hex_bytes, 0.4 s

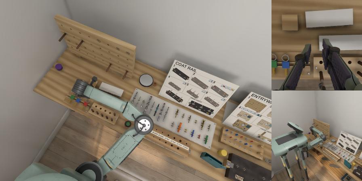R -193 975 401, 13 95 28, 91 0 -42, 26. Base. Camera 1100, 6 92 40, 100 -7 0

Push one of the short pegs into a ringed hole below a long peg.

40F89B7AB8094EF7FBC8C800800800
